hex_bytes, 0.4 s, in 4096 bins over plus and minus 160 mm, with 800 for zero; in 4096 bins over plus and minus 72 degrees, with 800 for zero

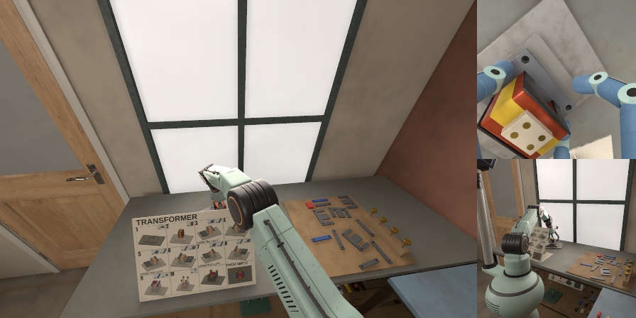R -69 671 593, 23 96 14, 80 -11 -59, 72, tips 0 -56 147, 23 14 143, -37 31 147. Base. Camera 734, 0 53 84, 100 0 0

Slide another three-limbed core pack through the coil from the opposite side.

7F77FE82780580E80598B8007E480482F81A80E7E2833811800800800
